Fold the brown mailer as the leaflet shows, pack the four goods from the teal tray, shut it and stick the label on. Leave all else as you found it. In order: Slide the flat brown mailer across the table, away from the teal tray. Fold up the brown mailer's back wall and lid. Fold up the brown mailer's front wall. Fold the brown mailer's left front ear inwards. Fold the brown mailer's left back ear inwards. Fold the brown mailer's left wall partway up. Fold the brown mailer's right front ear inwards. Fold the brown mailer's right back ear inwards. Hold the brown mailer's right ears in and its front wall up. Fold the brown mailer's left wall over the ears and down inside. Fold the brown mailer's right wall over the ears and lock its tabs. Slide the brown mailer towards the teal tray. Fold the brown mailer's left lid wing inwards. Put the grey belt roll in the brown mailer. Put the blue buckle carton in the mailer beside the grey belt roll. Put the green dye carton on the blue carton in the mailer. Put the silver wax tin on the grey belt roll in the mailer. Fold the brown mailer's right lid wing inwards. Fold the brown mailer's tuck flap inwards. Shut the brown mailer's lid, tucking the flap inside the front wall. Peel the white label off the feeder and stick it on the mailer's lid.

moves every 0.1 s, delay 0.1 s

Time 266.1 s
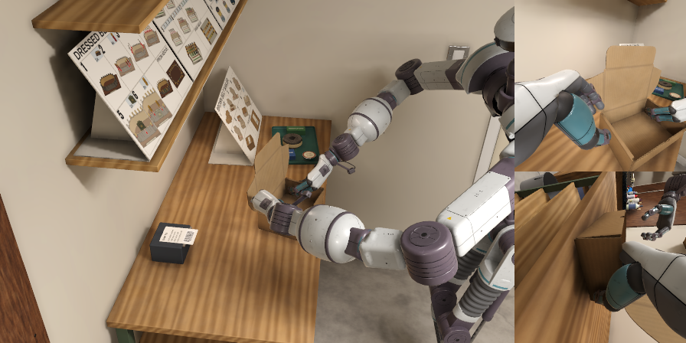C535 R540820679426563523466495406005t521547652i530573653m506571655e664745766 L517789609523576561580521443044t521474653i530410654m506410654e602724485

L499500497503482495500e495463496
L499500496503482496500
L499501495503482495500
L499499496503482495500
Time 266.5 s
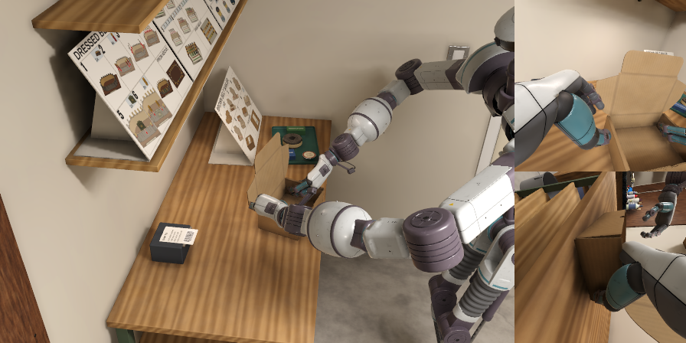C535 R540820679426563523466495406005t521547652i530573653m506571655e664745766 L516789608511572569593517467044t521474653i530410654m506410654e601710483

L499499496503482495500e493470507
L500501497503482495500e495480506
L499501497503482495500e495487505
L499500498502483495500e496492505
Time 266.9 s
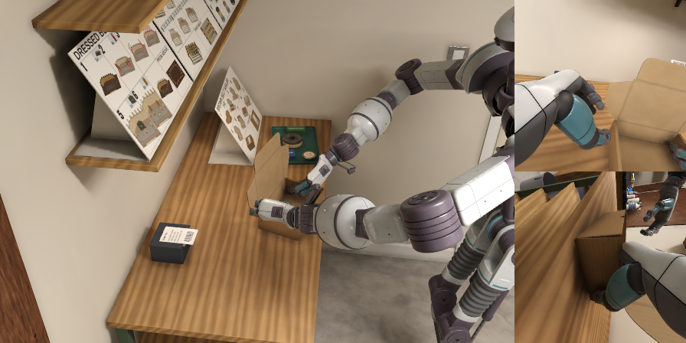C535 R540819679426563523466495406005t521547652i530573653m506571655e664745766 L516789606498567574599511493044t521474653i530410654m506410654e599699485

L499501498502483495500
Rt500510497 L499498499503482495500e499503502
Rm500494498 L500501499503483495500e500510500
L500501499502488496500
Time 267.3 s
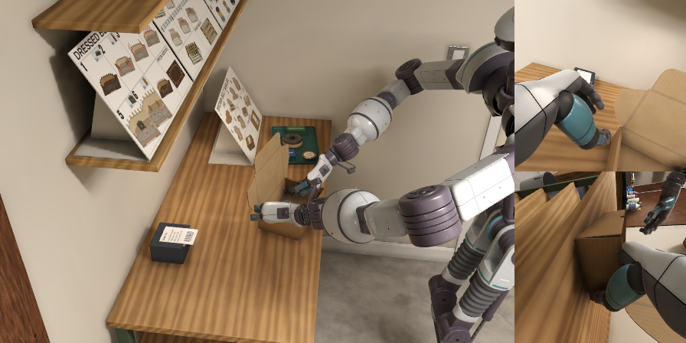C535 R540819679426563523466495406005t521547652i530573653m506571655e664745766 L514788605484565574598504518044t521474653i530410654m506410654e598697486

R500500500t500511497i499496499
Rt499509497i499497499
hold
Ri500497499
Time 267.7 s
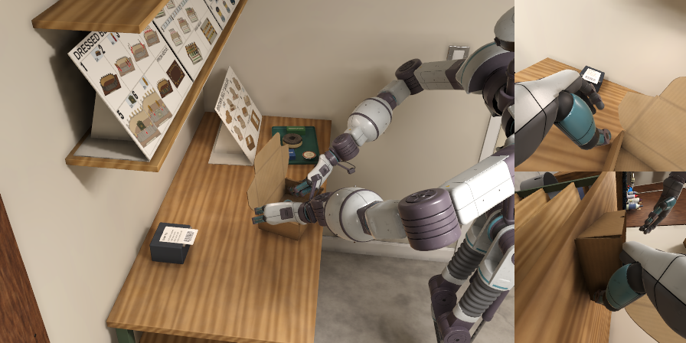C535 R540820679426563523466495406005t520547652i529573653m506571656e664745766 L514789605479564574596500528044t521474653i530410654m506410654e598699486

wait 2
R499499500 L500498500
R498498501 L499498501
L499498500
hold
Rt500510497
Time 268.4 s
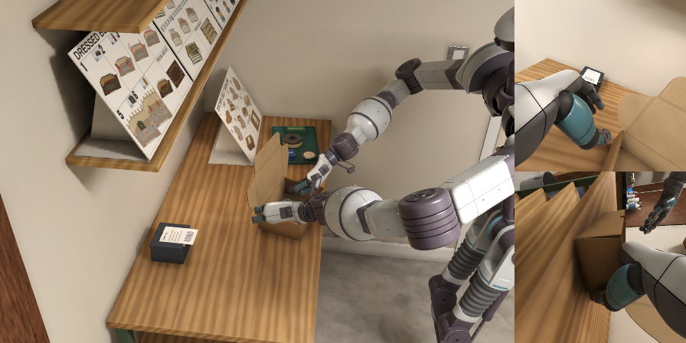C535 R539819679426563523466495406005t520547652i529573653m506571656e664744766 L514788605479564574596500528044t521474653i530410654m506410654e598699486

hold
Rt500507498i500498499m500495498
Rt500502499i500499499m500498499
Rt500499500i500501500m500501500
hold
Ri500501500m500501500
Rt500499500i500501500m500501500
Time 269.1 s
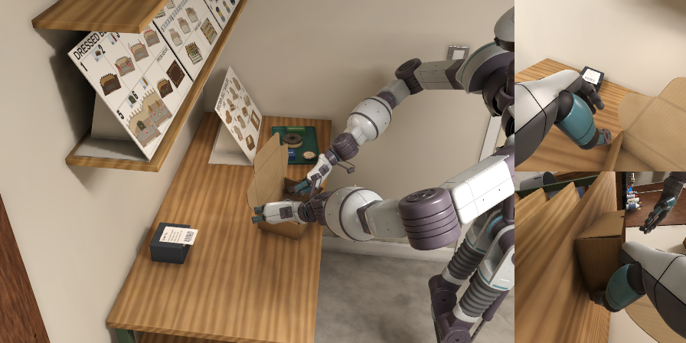C535 R539819679426563523466495406008t521545653i529574653m506573656e664744766 L514788605479564574596500528044t521474653i530410654m506410654e598699486

Rt500497500i500503500m500503500
Rt500491500i500508501m500508499
Rt500489500i500511501m500510499
Rt501491500
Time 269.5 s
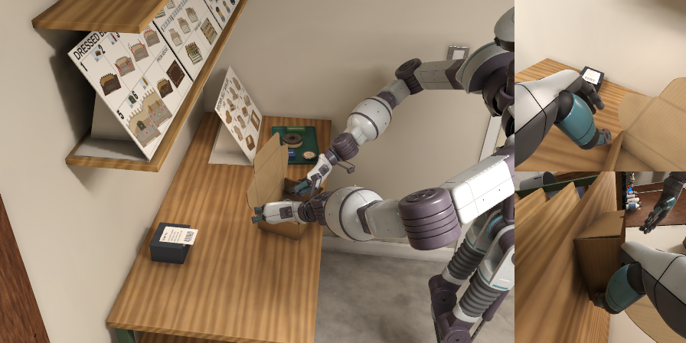C535 R539819679426563523466495406019t520539653i529580654m506578655e664744766 L514788605479564574596500528044t521474653i530410654m506410654e598699486

Ri500504500
Ri501500500
Ri500498500
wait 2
R500494500
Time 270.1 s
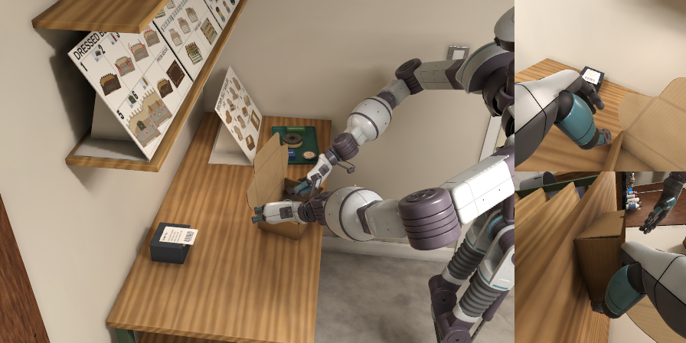C535 R539819679426563523466495406031t521533653i530584654m506584655e664744766 L514788605479564574596500528044t521474653i530410654m506410654e598699486

R500488500
R500484500499501499500
R501486499498502497500
R503486496495503492500
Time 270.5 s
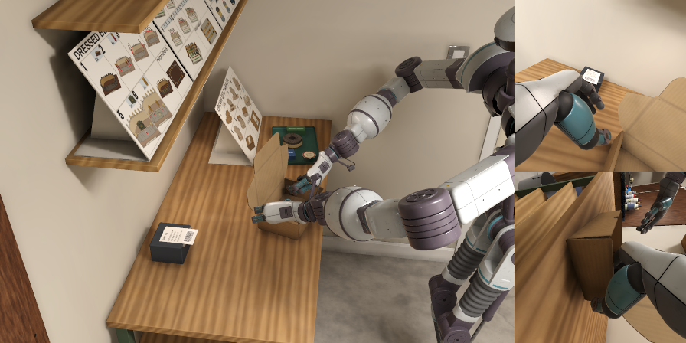C535 R539815679426563523466494406031t521533653i529584654m506584655e663742767 L514788605479564574596500528044t521474653i530410654m506410654e598699486

R505484494493505488500
R505481493491507486500
R506480491490508485500
R505478491490509485500
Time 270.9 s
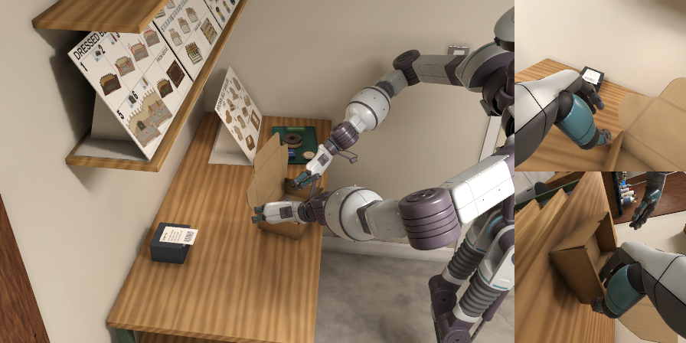C535 R542809677437575521459491409031t521533653i529584654m506584655e660735769 L514788605479564574596500528044t521474653i530410654m506410654e598699486

R505477490490509486500
R504480486490510486500
R502484481491511486500
R500489474492512487500
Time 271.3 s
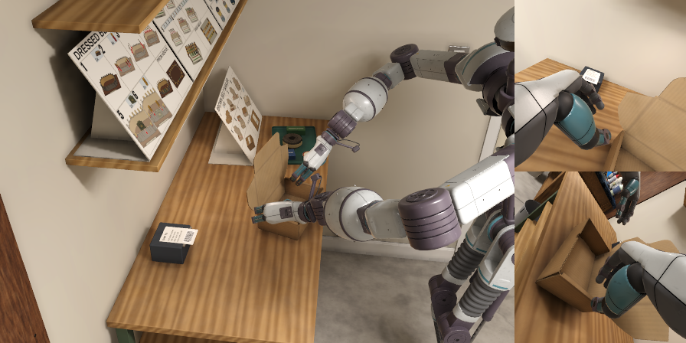C535 R545800672458589516444488418031t521533653i529584654m506584655e654729768 L514788605479564574596500528044t521474653i530410654m506410654e598699486

R498495469493513488500e474509484
R497506471495511490500
R497516477496508493500
R498527486498504496500 L498501502501501500500e502508498
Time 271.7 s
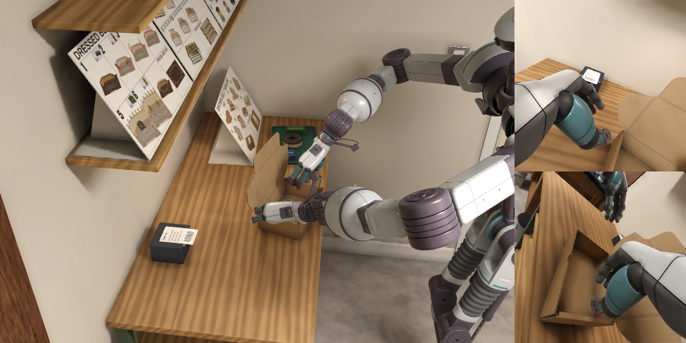C535 R545800661474596513431491428031t521533653i529584654m506584655e646733763 L514788605479564574596500528044t521474653i530410654m506410654e598699486

R499531493 L495502505503501501500e504518496
R499527497 L489504509507503502500e506535496
R500520499 L483506513511504503500e509550497
R499514499 L478508514514505503500e512562500
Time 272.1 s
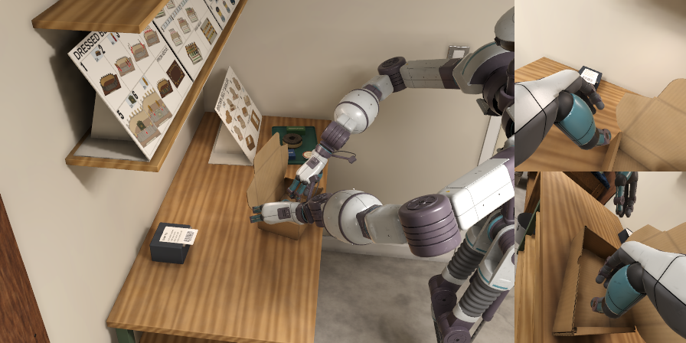C535 R545811657478597512428492431031t521533653i529584654m506584655e643739759 L512788607480561577597500526044t521474653i530410654m506410654e599705485

R499512500 L477507515515505503500e513565505
R500512500 L477509515516505504500e514568510
R501512500 L478509515516504504500e516571516
R500511501 L482508513513503503500e517566518
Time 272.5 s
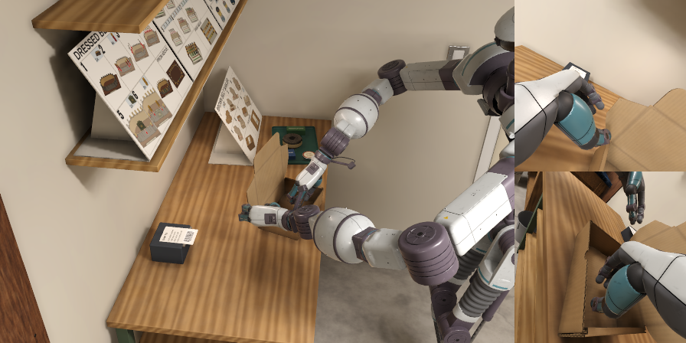C535 R544816657478597512428492431031t521533653i529584654m506584655e643742757 L503790614484544588598499518044t521474653i530410654m506410654e603728487

R500511501 L486505509510502502500e516555516
R501511500 L492503504506501502500
R501512500
R500507500
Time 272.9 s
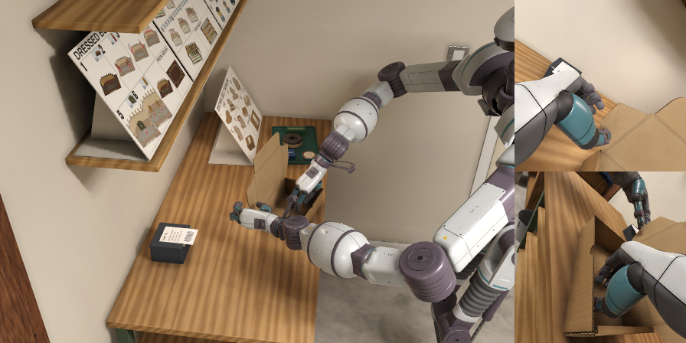C535 R544821657478597512428492431031t521533653i529584654m506584655e644744757 L497793618487532594599500514044t521474653i530410654m506410654e607748493

hold
Rt501501501
Ri500499500
Rt503500501
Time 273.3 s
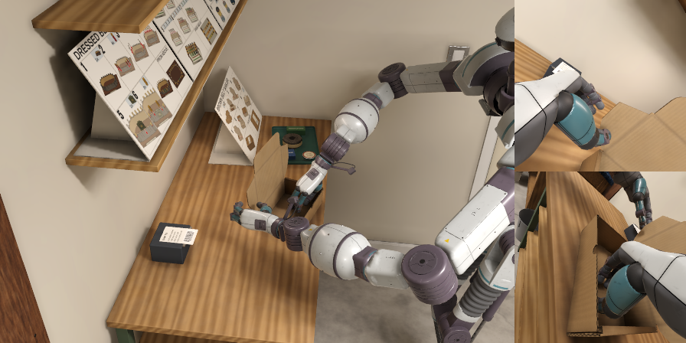C535 R545821657478597513428492431030t520533652i529584654m506584655e643744756 L497792618487531594599500514044t521474653i530410654m506410654e608750493

hold
Rt503499501
L498500501
Rt504499501
hold
L498500500
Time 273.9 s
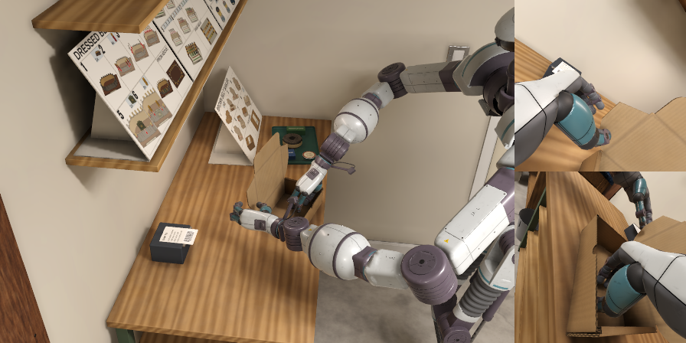C535 R545821657478597513428493431029t520533653i529583654m506584655e643744756 L497793618486531594599500514044t521474653i530410654m506410654e608750493

hold
Rt504498501
R499507501
R499509501
R499511501t505498501
hold
Rt505499500
hold
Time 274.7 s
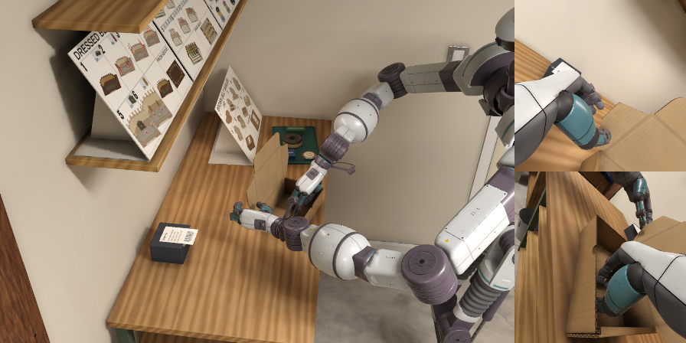C535 R545821657478597513428493431030t521533654i529583654m506584655e643744756 L497792618486531594599500514044t521474653i530410654m506410654e608750494

hold
L503499508
L509500515500501500500
Rt506499501 L512500520e501505505
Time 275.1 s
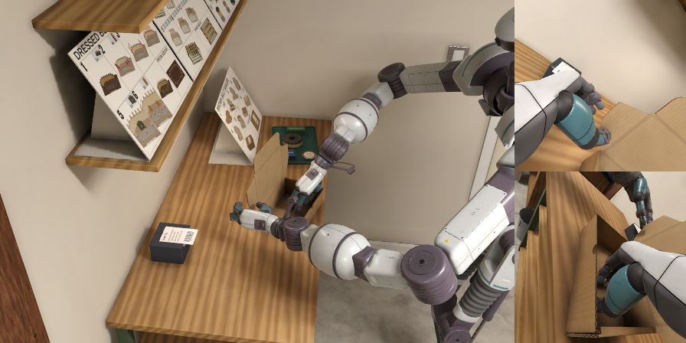C535 R544821657478597513428493431030t521533653i529583654m506584655e643744756 L497792619486531594599500514044t521474653i530410654m506410654e608750494

L511500519e502507505
L506500512e501505503
L502501505e500502501
hold
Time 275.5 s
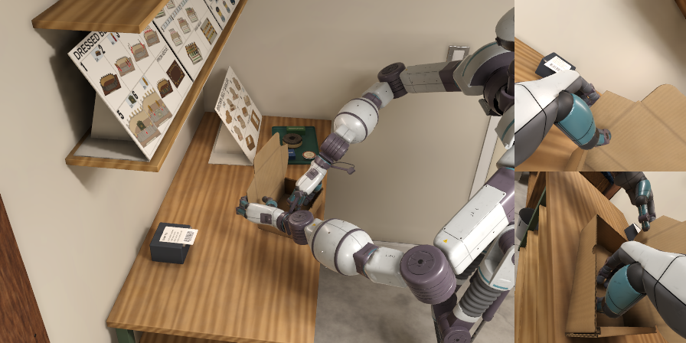C535 R544821657478597513428493431030t521533653i529583654m506584655e643744756 L502792626487531594599500513044t521474653i530410654m506410654e608752495

Rt506498501
hold
hold
hold
L498502501
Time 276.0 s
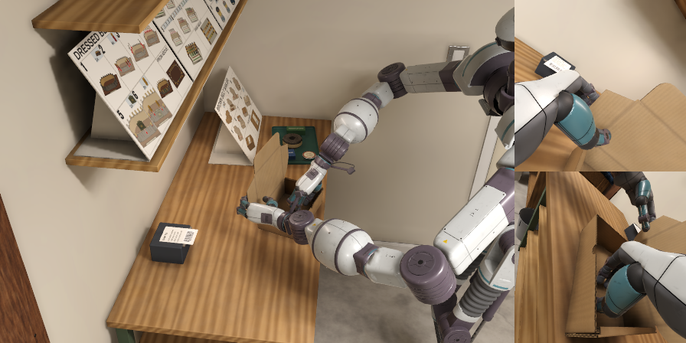C535 R544821657478597513428493431030t521533653i529583654m506584655e643744756 L503792626487531594599500513044t521474653i530410654m506410654e608752495

hold
hold
hold
hold
L502501502500493500500
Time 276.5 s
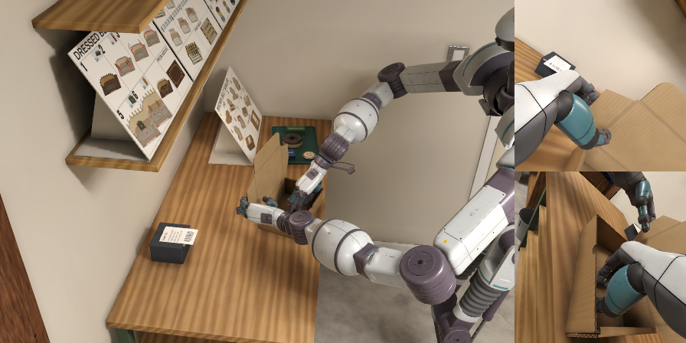C535 R544821657478597513428493431030t521533653i529583654m506584655e643744756 L502793626487531594599500513044t521474653i530410654m506410654e608753496

L505501503500486500500e514522503
L508501505500481500500e520535508
Rt506499502 L507501505500480500500e522541514
L506501506500481500500e522543521
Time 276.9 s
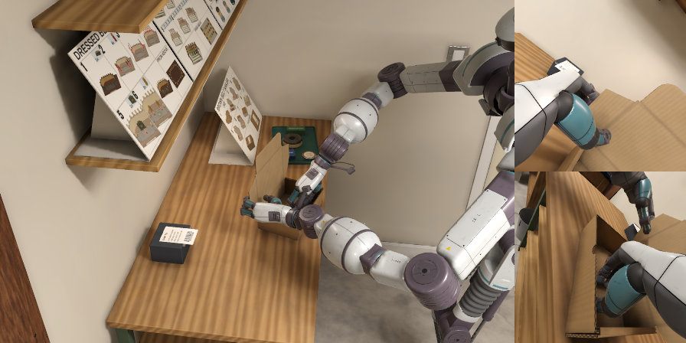C535 R544821657478597513428493431030t521532653i529583654m506584655e643744756 L504792627470531590595501532044t521474653i530409654m506410654e613759497

Rt506499501 L505501505501481500500i499501500e523545527
L504501505501480500500i499502500e524545533
L505502506500480500500e524545539
L505501506500480500500i500503500e519538540
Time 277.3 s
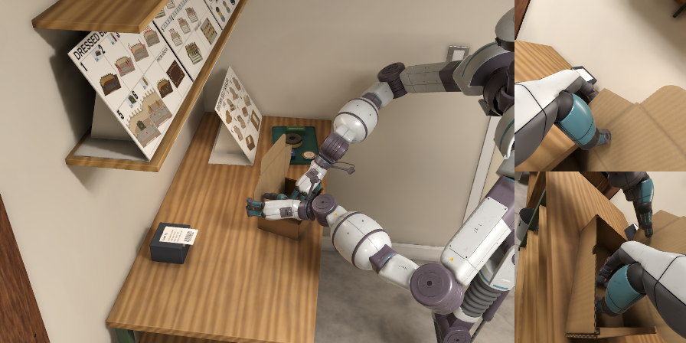C535 R544821657478597513428493431030t521532654i529583654m506584655e643744756 L505792627448531579583500555045t521475653i529408655m506410654e621776506

L506502506500480500500e514530539
L506501506500480501500e510524539
Rt506500500 L508501507500480501500i500505500e508521541
L510501507500480501500e507520541
